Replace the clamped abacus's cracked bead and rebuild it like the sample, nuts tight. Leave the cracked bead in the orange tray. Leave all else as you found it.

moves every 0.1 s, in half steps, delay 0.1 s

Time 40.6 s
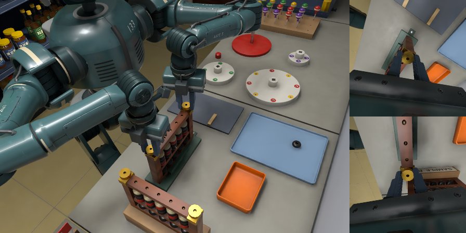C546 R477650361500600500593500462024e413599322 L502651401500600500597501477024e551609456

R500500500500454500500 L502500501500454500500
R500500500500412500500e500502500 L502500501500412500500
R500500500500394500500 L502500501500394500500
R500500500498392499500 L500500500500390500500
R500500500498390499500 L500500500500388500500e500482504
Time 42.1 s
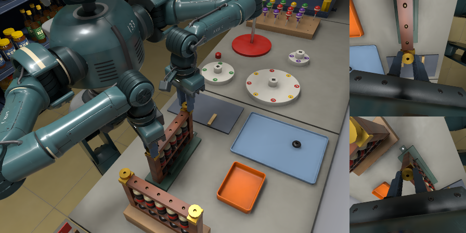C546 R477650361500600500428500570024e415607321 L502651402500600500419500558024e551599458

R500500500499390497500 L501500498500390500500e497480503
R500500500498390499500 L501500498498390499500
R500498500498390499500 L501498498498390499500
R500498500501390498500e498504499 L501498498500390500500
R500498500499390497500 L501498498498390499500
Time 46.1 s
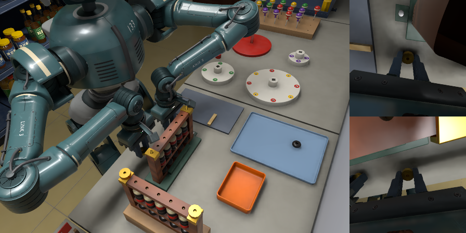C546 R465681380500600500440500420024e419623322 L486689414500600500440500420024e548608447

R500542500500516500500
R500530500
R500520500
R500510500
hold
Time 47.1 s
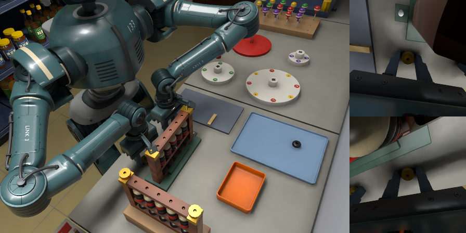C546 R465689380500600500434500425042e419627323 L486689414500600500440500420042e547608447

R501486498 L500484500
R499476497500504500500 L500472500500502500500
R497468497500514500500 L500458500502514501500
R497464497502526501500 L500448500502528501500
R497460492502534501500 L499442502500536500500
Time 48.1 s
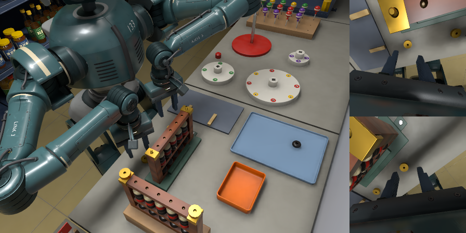C546 R462669375500600500406500465042e413618321 L486662414500600500409500459042e547592453

R487466476500536500500 L502442496500536500500
R486468474500536500500 L500444489502536501500
R484472473500534500500 L503452473502536501500
R482472472500534500500 L505464456500538500500
R483472470500536500500 L504478447500538500500
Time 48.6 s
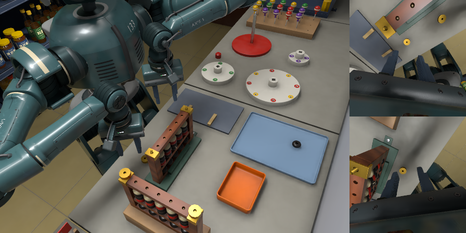C546 R458661369500600500400500495042e402614320 L487649408500600500401500489042e546589453

R483474470500536500500 L506486443501536498500
R483474470499536502500 L507488440501536498500
R483474470499536502500 L507488440498536499500
R483474470500536500500 L507490442498538499500
R483474470500536500500 L507492442500538500500
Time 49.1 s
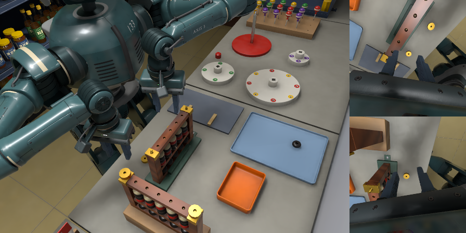C546 R453653360500600500406500533042e391611321 L489646390500600500404500528042e542591444

R483476470500534500500 L507506446500536500500e485510471
R486478474500530500500 L507524455500534500500e487516475
R489482482500522500500 L503540473498528499500e495524482
R492488488500514500500 L500548489498520499500e503526493
L501544498500510500500
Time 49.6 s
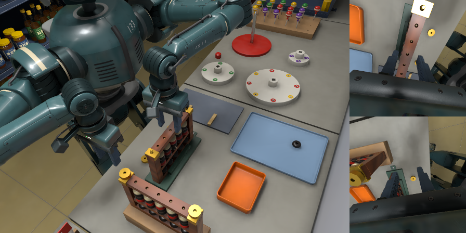C546 R450648355501600500415501552042e384610322 L490653382500600500414500551042e539596438

R501500498499502502500 L500534500
L500520500
hold
hold
hold
hold
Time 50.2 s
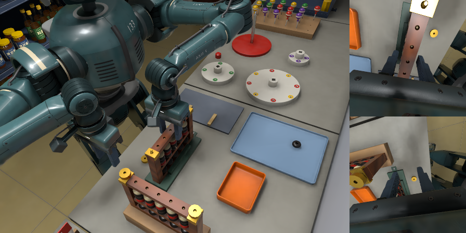C546 R450648355500600500415500553042e385610322 L490658382500600500415500552042e540599437

L500500500500500500470
hold
L502500501
hold
hold
hold
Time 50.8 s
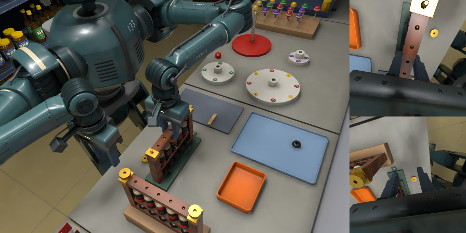C546 R450648355500600500415500553042e385610322 L490658382500600500415500552026e540599437

L500498500
L500490500
L500478500
L500468500
L500462500
L500452500
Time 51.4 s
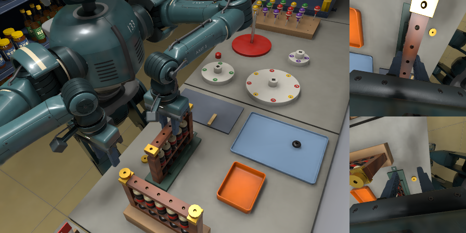C546 R450648355500600500415500553042e385610322 L490652382500600500415500552025e539596438

L499444502
L500434504500498500500e495464511
L506434511500492500500e497462516
L514458526500480500500e511474529
R502500501 L522488543500470500500e525490542
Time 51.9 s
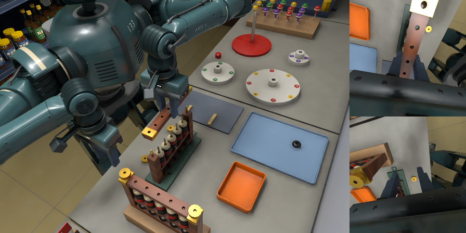C546 R450648355500600500415500553042e385609322 L492636386500600500409500542025e539588442

R512496508 L527508552500466500500e532500552
R527492519 L528520554500466500500e531504553
R551486534e570480490 L528524554500464500500e530506555
R571482547 L530522555502464501500e527506556
R581478554 L530522555502464501500
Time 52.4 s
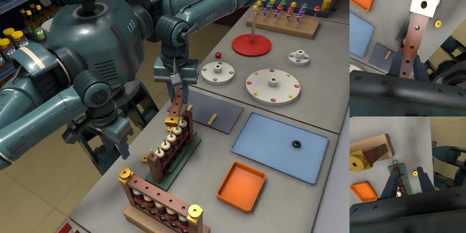C546 R460645362500600499415500553042e400605321 L499641400500600500401500513025e547589457

R586476558503500499500 L528522554500464500500
R587478559 L528522554500464500500
R586482558 L528522554500464500500
R575506552 L528522554500464500500
R563534541 L526522554500466500500
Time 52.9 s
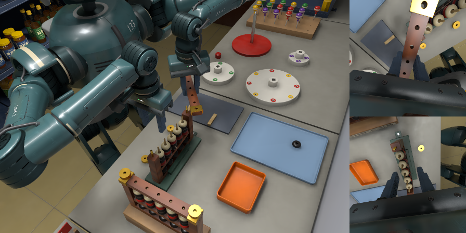C546 R483642377500600500415500553042e431601326 L507647415500600500403500478025e553592474

R539568526 L523524546502468501500
R517592512 L520528538502472501500
R503594503e502542496 L514532526501476498500e503510532
R500582500 L509532515501478498500
R500560500 L504530506500480500500
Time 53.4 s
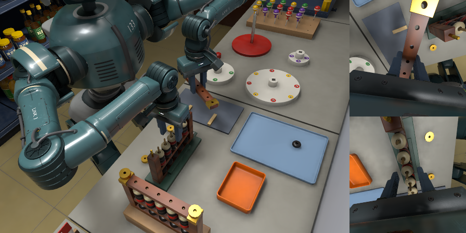C546 R489664381500600500415500553042e437611328 L512655425500600500412501453025e554596485

R500538500 L501532503499482502500
R498518499 L501532503500484500500
R498506499 L500532500500482500500
L499532497500482500500
L500532500500482500500
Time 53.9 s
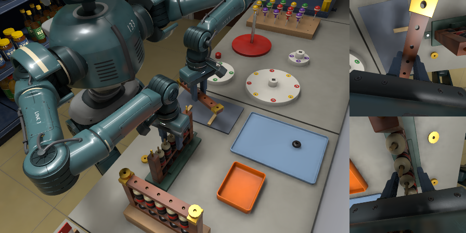C546 R489669380500600500415500553042e436614328 L512666425500600501422500437025e555601485

L500532500500482500500
L500532500500482500500
L500532500498482499500
L500532500498482499500
L500532500500482500500e500510491
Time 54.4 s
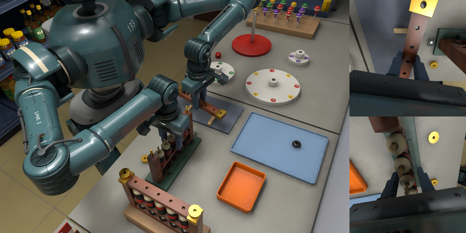C546 R489669380500600500415500553042e436614328 L512674425500600500433500425025e556605484

L501532498500482500500
L501530498500482500500
L500532500500484500500
L500530500500488500500
L500528500500490500500
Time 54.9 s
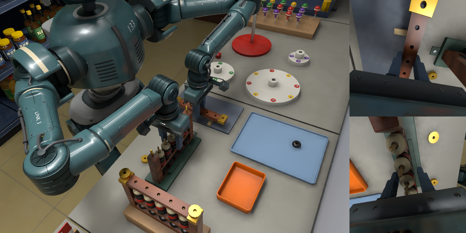C546 R489669380500600500415500553042e436614328 L512683425500600500446500416025e556610482

L500524500
L500518500
L500508500
hold
hold
R501500498500500500472 L500502500500500500517
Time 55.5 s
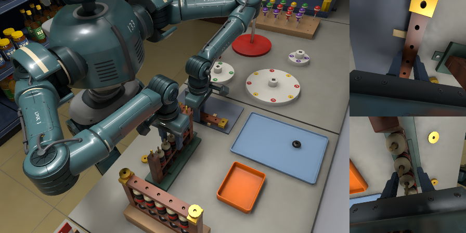C546 R489669380500600500415500553042e436614328 L512687425500600500448500415026e557612481

R503500497
hold
L500500500
hold
R500496500 L500496500
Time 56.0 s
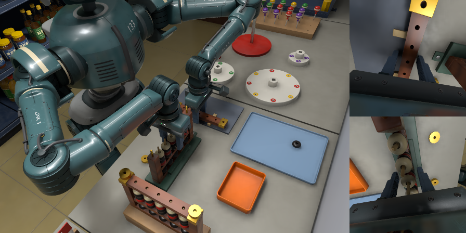C546 R489669380500600500415500553034e436614328 L512687425500600501448501415043e557612481

R500486500 L500484500
R500472500 L500470500
R500450500 L500452500500510500500
R500434500 L500438500500522500500
R500428500 L499434502500530500500e494458508
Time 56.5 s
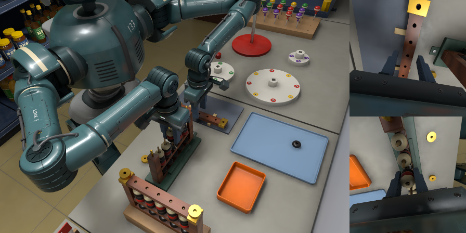C546 R489659380500600500415500553027e436609328 L512677425500600500441500419043e556607483

R499428497 L499434502500536500500
R494434495 L500432500500538500500
R486448492 L500432500500536500500
R463472479 L500434500500536500500
R440494467 L498436495500536500500
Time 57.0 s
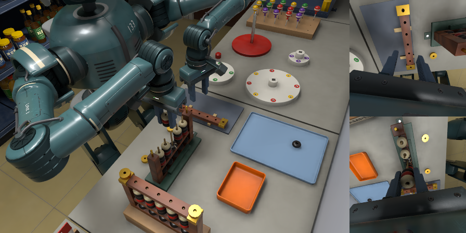C546 R485643378500600500415500553027e432602327 L512658425500600500417500444043e555597486

R424504455e412502471 L489444480503536499500
R413506450e398508474 L481456465503536499500
R409506448e388514480 L474474451500536500500
R411508449499500502500 L471490443500536500500
R415506451 L469496442500536500500
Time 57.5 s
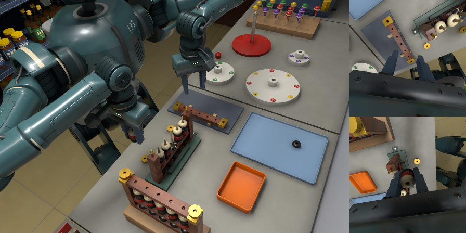C546 R462645365501600500415500553027e403605321 L507648414500600500403500476043e553592473

R424506455 L470496440500536500500e485490432
R442504467 L468496440500536500500
R465502480 L467496441500536500500
R484502491 L469496442499536502500
L472496441499536502500
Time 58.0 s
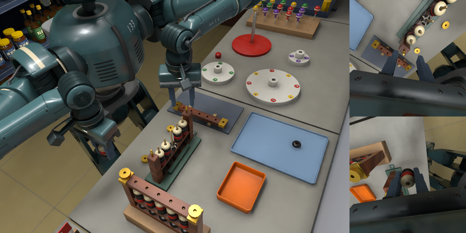C546 R448646357500600500415500553027e384608323 L498647398500600501401500511043e547591454

R500500500 L472496441498536499500
L471498443498536499500
L473514448500536500500
L478534457500536500500e477514459
L487560475498528499500e490528474
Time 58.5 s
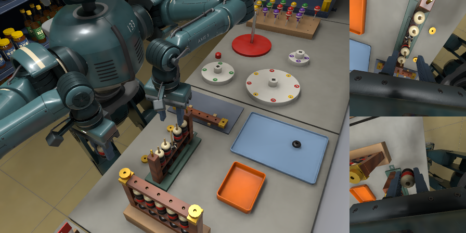C546 R448646357500600500415500553027e384608323 L491650383500600501411500545043e540594439

L496578489498518499500e502544486
L499584497e504544491
L500578500499502502500e504538495
L500560500
L502538501
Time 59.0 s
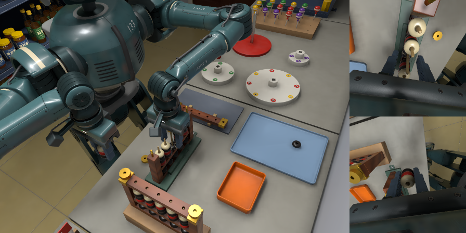C546 R448646357500600500415500553027e384608323 L490670382500600500415500552043e540605436

L500518500
L500506500
hold
hold
L500498500500500500472
hold
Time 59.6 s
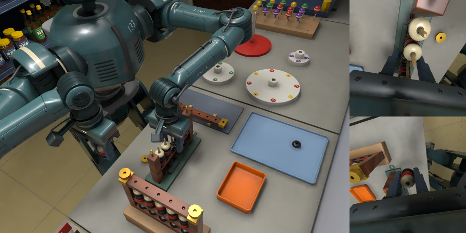C546 R448646357500600500415500553027e384608323 L490673382500600500415500552042e540606436

hold
hold
hold
hold
L502498501
L502486501
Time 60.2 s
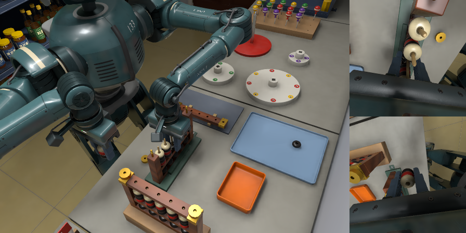C546 R448646357500600500415500553027e384608323 L490672382500600500415500552026e540606436

L500472500
L500452500
L500436500
L500428500
L500428500e493458506
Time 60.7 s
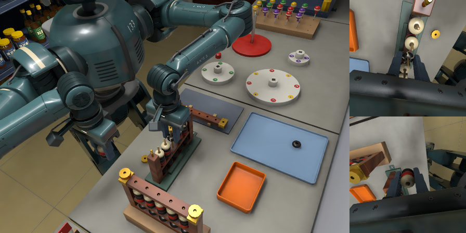C546 R448646357500600500415500553027e384608323 L490658382500600500415500552026e540600437

L502428501
L505430498
L518456489
L536488479
L554522467
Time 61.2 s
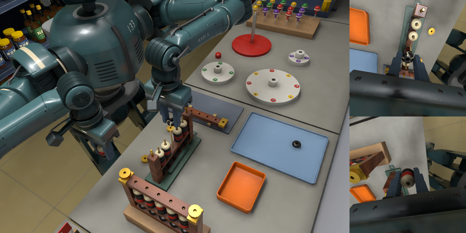C546 R448646357500600500415500553027e384608323 L495644379500600500415500552026e539593439

L566544460
L573554456e506528496
L575554455
L577554456
L574556457
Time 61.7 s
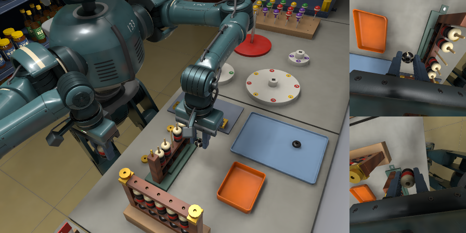C546 R448646357500600500415500553027e384608323 L515658368499600500415499552026e541602438

L574556457
L575554455
L572552458
L566548462
L546536470
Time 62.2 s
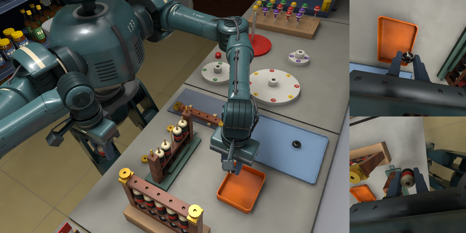C546 R448646357500600500415500553027e384608323 L535673357500600501415499552026e536613431

L529522480
L513508491
hold
hold
hold
L500500500
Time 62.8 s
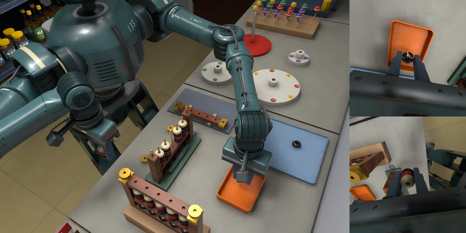C546 R448646357500600500415500553027e384608323 L539676354500600500415500552026e534615429

L501508503
L500520509e508500506
L500536511
L499548506
L499548502
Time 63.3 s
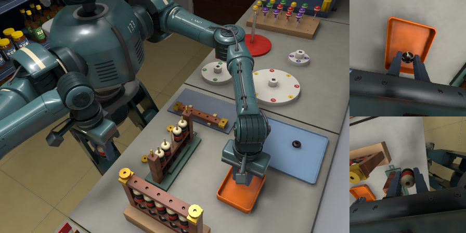C546 R448646357500600500415500553027e384608323 L539683356500600500415500552026e535617430

L500534500
L500518500
L500508500
hold
hold
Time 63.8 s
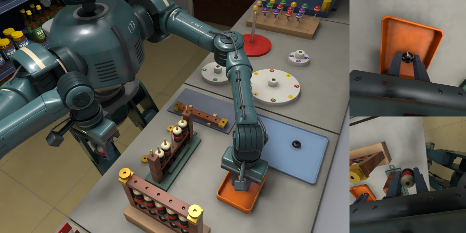C546 R448646357500600500415500553027e384608323 L539688356500600500415500552026e535620429

hold
L500498500500500500516
hold
L500498500
L500496500
L500486500
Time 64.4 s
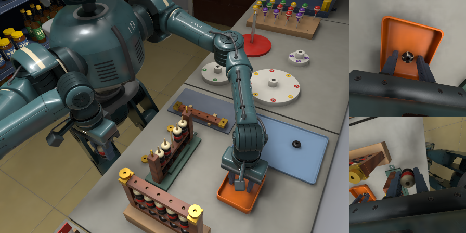C546 R448646357500600500415500553027e384608323 L539688356500600500415500552042e535620429

L502474501
L510450507500496500500
L522432514500492500500
L543444531500490500500
L565470545500490500500e535480544
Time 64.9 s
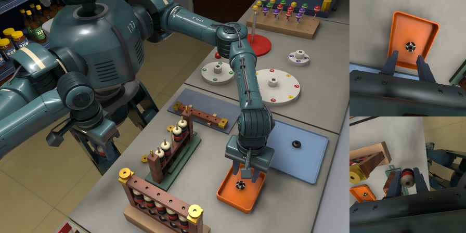C546 R448646357500600500415500553027e384608323 L544675360500600500412500548042e539614434

L579492553500490500500e536486547
L583506555500488500500
L582514557500488500500
L584516558500488500500
L586514557500488500500
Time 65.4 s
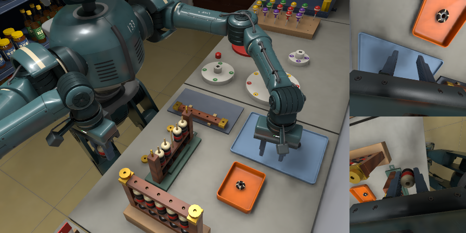C546 R448646357500600500415500553027e384608323 L569676377500600500407500537042e548614447

L585514556500490500500
L579514553500490500500e514502528
L573512548500490500500
L554506535500492500500
L531506523
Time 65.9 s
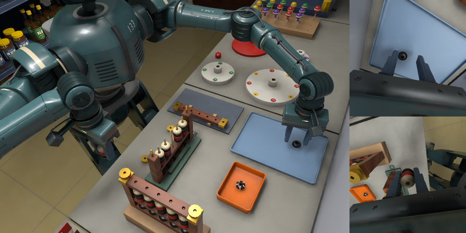C546 R448646357500600500415500553027e384608323 L586679389500600500404500529042e551615454

L515502511501498498500
hold
hold
L500502500500496500500
L499508502500488500500
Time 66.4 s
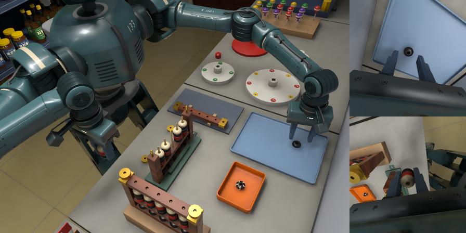C546 R448646357500600500415500553027e384608323 L588680390500600500403500526042e551616455

L499516502500480500500
L499522502500474500500
L499524502500472500500
L499522502500474500500
L500524500
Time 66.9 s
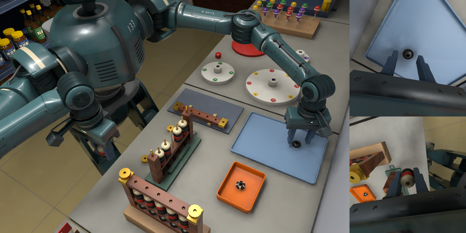C546 R448646357500600500415500553027e384608323 L588686391501600500400501503042e551619455

L500526500500496500500
L500516500
L500504500
hold
hold
L500500500500500500472
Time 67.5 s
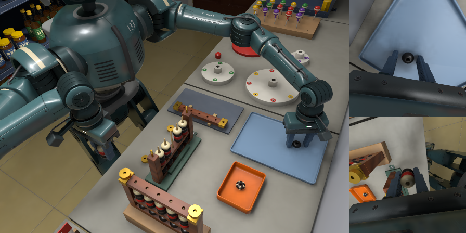C546 R448646357500600500415500553027e384608323 L588689391500600500400500503042e551621454

hold
hold
hold
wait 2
L500498500
L498484499
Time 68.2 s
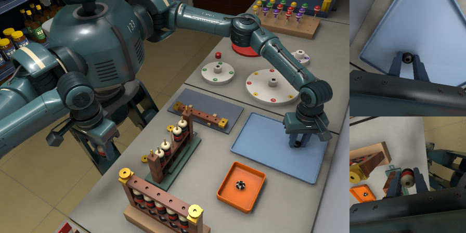C546 R448646357500600500415500553027e384608323 L588689391501600500400500503025e551620455

L492468499500502500500
L469454497500506500500e509468519
L441448495500510500500e513464530
L417450495500514500500e511466529
L402458493501516503500e506474525
